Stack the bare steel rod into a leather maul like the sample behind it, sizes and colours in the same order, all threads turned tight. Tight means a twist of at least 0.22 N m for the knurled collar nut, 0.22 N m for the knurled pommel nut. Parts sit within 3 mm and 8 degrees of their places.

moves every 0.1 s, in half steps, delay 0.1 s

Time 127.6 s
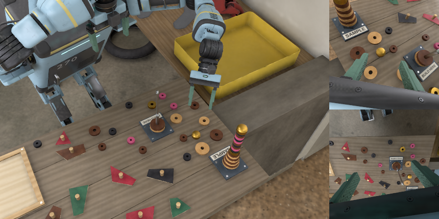C552 R462670449500600500574500567110e403642408 L540734428484571431402500522066e539687539

L506524406500492498500e491498403
L505526412500492500500
L504532431500494500500
L503536452500496498500
L502532475500496498500
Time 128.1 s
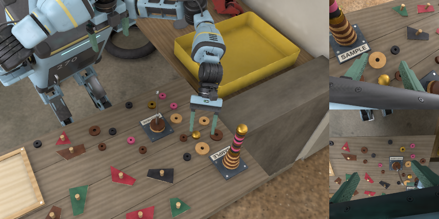C552 R462670448500600500574500567110e403643408 L541742406489571430401499516066e536690518

L501526489
L502514500
L500504500
hold
hold
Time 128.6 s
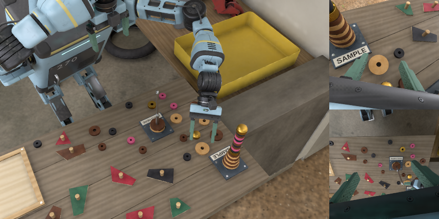C552 R462670449500600500574500567110e403643408 L541746404490571430401500514066e536691516

L504518493
L509538487
L507546488
L504538491
L499528496
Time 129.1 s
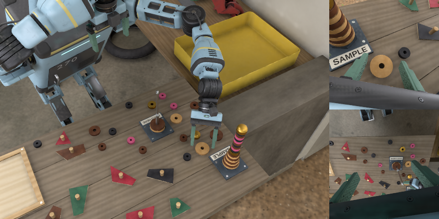C552 R462670448500600500574500567110e403643408 L543755401490571430401500514066e535697513

L498520499
L502512500
L502508500
hold
hold
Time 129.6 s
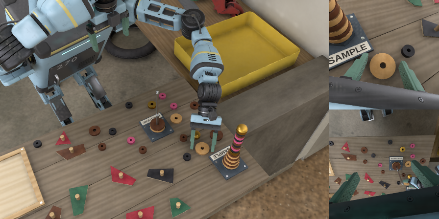C552 R462670448500600500574500567110e403643408 L542758401490571430401500514066e535699513

L500500500500500500477
hold
hold
hold
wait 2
L498480500
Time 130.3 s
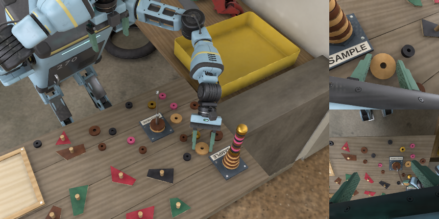C552 R462670448500600500574500567110e403643408 L542758401490571430401500514053e535699513

L499458502500502500500e502472508
L496442507500508500500e503468514
L485438516500514500500
L470430530500520502500
L460422547500526502500
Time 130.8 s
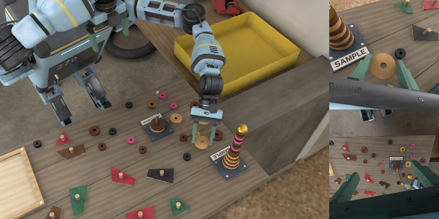C552 R462670448500600500574500567110e403643408 L540745404485571431402500521052e536692517

L452418555500530500500
L448418558500530500500
Re500500500 L448418558500530502500e505468546
L449420560500530502500
L449420560500530502500
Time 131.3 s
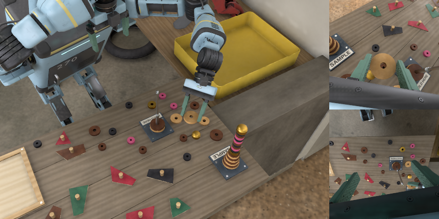C552 R462670448500600500574500567110e403643408 L527723419468571437411500546052e538684531

L449420560502530501500
L446422557502530500500
L446426548500530500500
L450444531500526502500e495476505
L458462514500520502500e495480489
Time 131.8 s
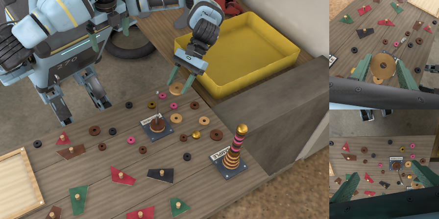C552 R462670449500600500574500567110e403642408 L513703433452571448427501568052e538679537

L467480500500512500500
L477490491500508500500
L488496493
hold
hold
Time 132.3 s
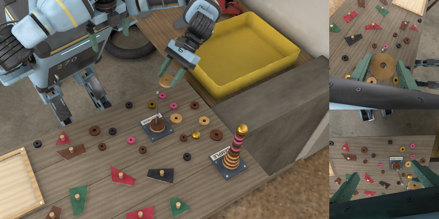C552 R462670448500600500574500567110e403642408 L507699433447571453433500574052e537677534

hold
L478500477
L456502455
L456504455
L472504470
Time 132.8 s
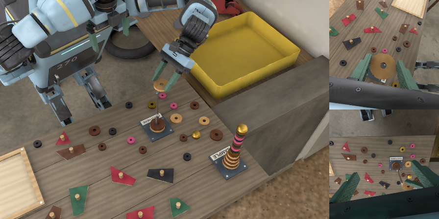C552 R462670448500600500574500567110e403642408 L500699426447571453433500574052e536676527

L486508487
L495518497
L500532500497500505500
L500544502494500508500e510530514
L501560504487500514500e513544528
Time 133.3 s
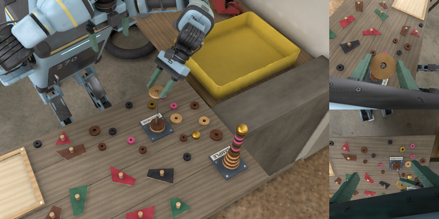C552 R462670448500600500574500567110e403642408 L498706425445568451433500574052e537680527

L503572503482500519500
L503578503481500523500
L503574503481500521500
L503566503484500518500
L501552504489500513500
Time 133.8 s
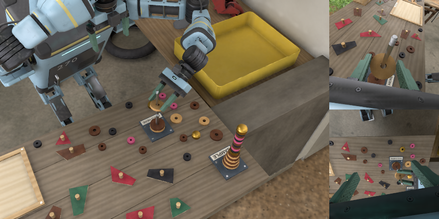C552 R462670448500600500574500567110e403643408 L499725426435549441433500574052e540699534

L501536504
L500526502
L500518502
L500516500
L500514500506500492500
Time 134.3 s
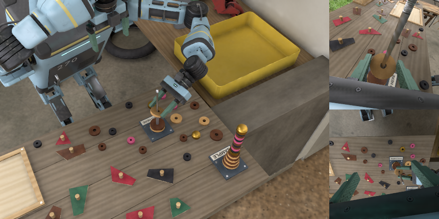C552 R462670448500600500574500567110e403643408 L499732426434546440433500574052e540705535

L500512500515500484500e500464482
L500510500518500479500
L500510500516500482500
L500516500512500489500
L500514500
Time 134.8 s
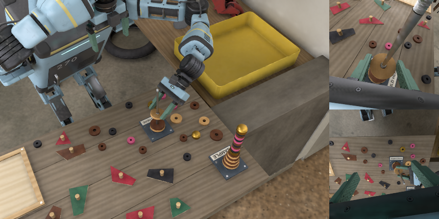C552 R462670448500600500574500567110e403643408 L499735426442561447433500574052e539697531

L500510502
L500504502
hold
hold
L497516497510500489500
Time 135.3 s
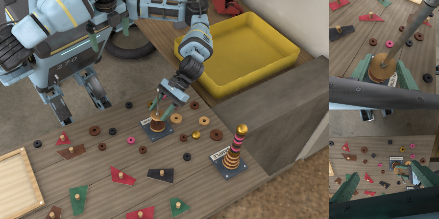C552 R462670448500600500574500567110e403643408 L499737426442562447433500574052e539697531

L494534493516500482500
L495546495513500485500
L496550501
L499538502
L498526500e499508496
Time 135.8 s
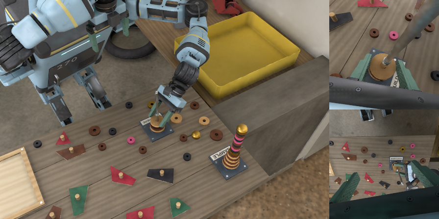C552 R462670448500600500574500567110e403643408 L498747425448571452433500574053e539697526

hold
hold
hold
hold
L496506501500502502513
hold
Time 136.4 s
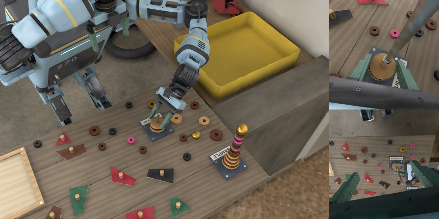C552 R462670449500600500574500567110e403642408 L498748425448571452433501574054e538697526

hold
L502498500
L508494506
L521486518
L533478527500498500500
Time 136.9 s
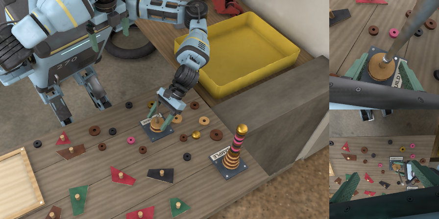C552 R462670448500600500574500567110e403642408 L499748426447571453433500574066e539697528

L542476529500496500500
L556478519500492500497
L581482501500486500500
L601488483500482500500e500494500
L605494476502482500500
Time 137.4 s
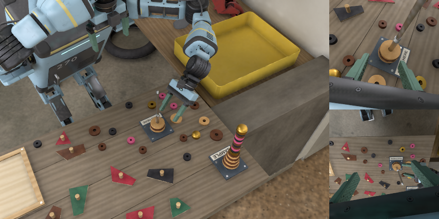C552 R462670449500600500574500567110e403642408 L515743430451571449427500569063e540696534

L606494472500482500500
L606494472500480500500
L606496472500480500500
L604498472500482498500
L587508478500484498500e492504459
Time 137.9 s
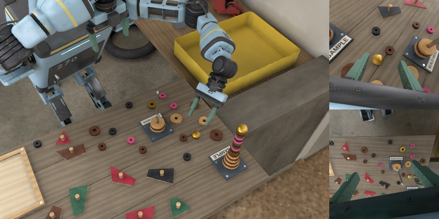C552 R462670449500600500574500567110e403642408 L544741422460571441417499555063e538698525

L562516485500486500500
L538522488500490500500
L519524493500494498500
L508518498500496498500
hold
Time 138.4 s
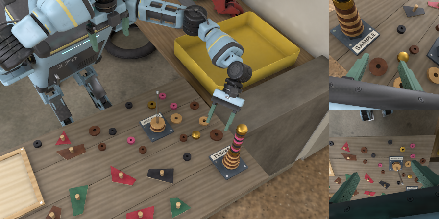C552 R462670448500600500574500567110e403642408 L557746419466571438412500548063e537700520

hold
hold
L501518494
L501536489
L500544490
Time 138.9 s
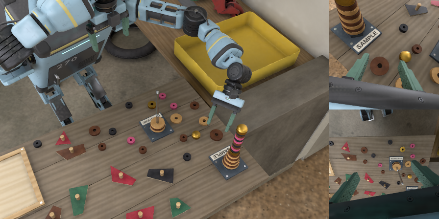C552 R462670449500600500574500567110e403642408 L557749419467571438412500547063e536703518

L501540494
L500530498
L500520498
L500512498
L500506500
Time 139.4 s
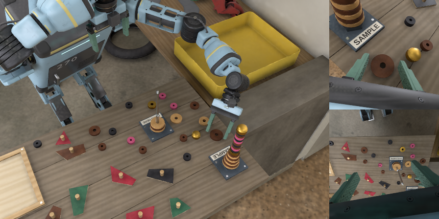C552 R462670449500600500574500567110e403642408 L557757417467571438412500547063e535707516

L500502500
L500500500500500500478
hold
hold
hold
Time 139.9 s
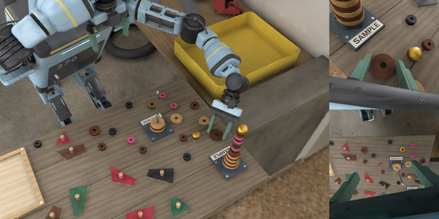C552 R462670448500600500574500567110e403642408 L557758417467571438412500547050e535707516

hold
hold
L500482500
L498462500
L495450503e509468510
L487448507500502500500
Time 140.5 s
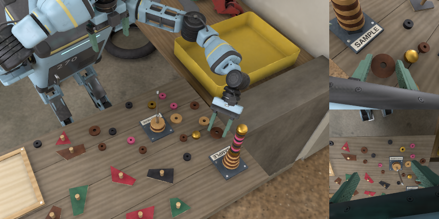C552 R462670448500600500574500567110e403642408 L556751417467571438412500547050e536703518

L469440516500504500500
L450432523500506500500
L439428527500508500500
L433430529500508502500e507454546
L431430529500506502500e505456544
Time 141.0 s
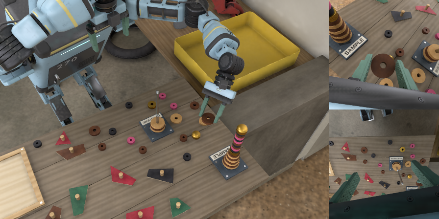C552 R462670449500600500574500567110e403643408 L543733423464571439414500552050e539692529

L433432529500506500500
L433432529500508500500
L433430529
L433430529500506502500
L431432527500508500500
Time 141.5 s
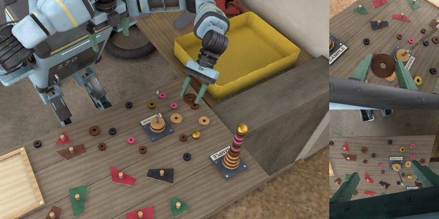C552 R462670449500600500574500567110e403643408 L525714431460571441417500556050e539683539

L432434523500508500500e493462514
L432438517500506500500
L440450507500506500500
L450466496
L464480488500504502500
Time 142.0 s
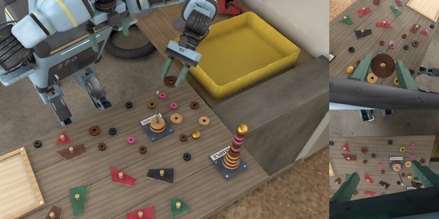C552 R462670449500600500574500567110e403642408 L508700435457571444420500561050e537675541

L478490487
L491496490
L497500497
hold
hold
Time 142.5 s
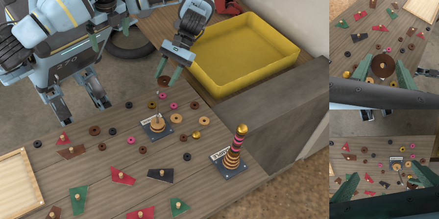C552 R462670448500600500574500567110e403642408 L505699433456571444421500561050e537675538

L484500477
L467502459
L467502459
L479502472500500498500
L491508488
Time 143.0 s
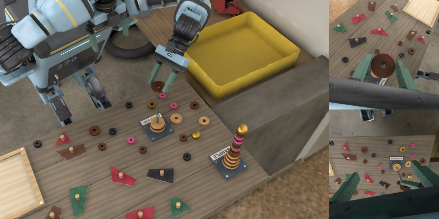C552 R462670448500600500574500567110e403642408 L499699425456571444421500562050e536673530

L497518497e500500498
L500532500497500503500e504510507
L500542502491500506500
L501562504484500512500
L501572504482500517500
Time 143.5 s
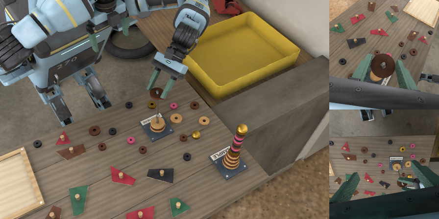C552 R462670448500600500574500567110e403642408 L499709425454565440421500561050e538679533

L503578505478500518500
L503576505476500518500
L501566506481500515500
L501552504488500511500
L500536502493502506500
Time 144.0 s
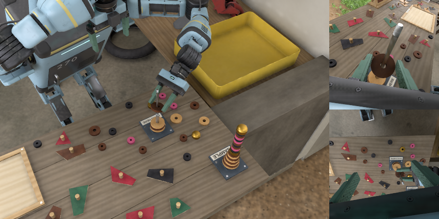C552 R462670449500600500574500567110e403642408 L500727426446547430421500561050e540699540

L500526502
L500518500
L500516500502500500500e500498500
L500514500509500494500e501476487
L500512500518500487500e501460479
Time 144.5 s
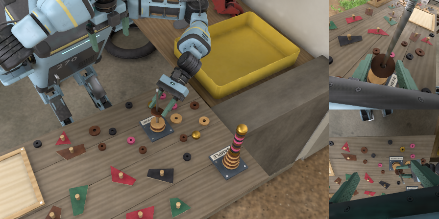C552 R462670449500600500574500567110e403642408 L500733426446548431421500562050e540700540

L500510500520500483500e498458476
L500510500518500483500
L502514500512498491500
L500518502
L500510502
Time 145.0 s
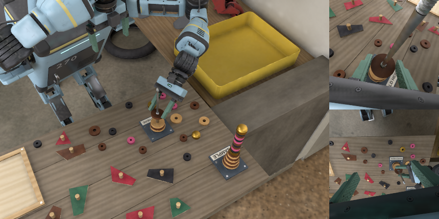C552 R462670448500600500574500567110e403642407 L499736426452562438421500561050e540693535

hold
L500500500
hold
L500502500501502498500
L497512497510502491500
L496526493519500485500
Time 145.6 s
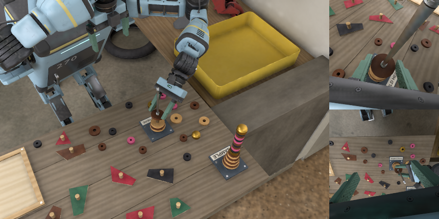C552 R462670449500600500574500567110e403642407 L499737426452563439421500562050e539692533

L497534495516498488500
L498536499
L499532502
L499524502
L499514502
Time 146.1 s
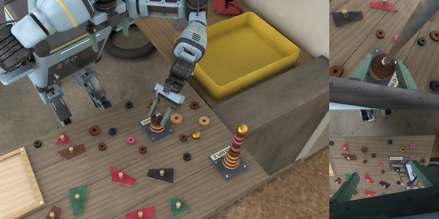C552 R462670448500600500574500567110e403642407 L499745425457571444421500561050e539692529

hold
hold
L499504502500502500513
hold
hold
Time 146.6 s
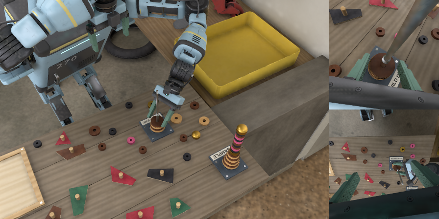C552 R462670449500600500574500567110e403642407 L499747425457571444421500562063e539693529

hold
L502498501
L512490514
L524482529
L538474544
L552472551500500500497e503492561
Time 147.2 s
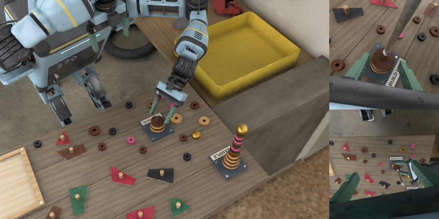C552 R462670448500600500574500567110e403642407 L503743431457571444421500561063e540692536

L565480548e501496555
L572492540e500508543
L554510528e500516527
L532516515e499508515
L514528507
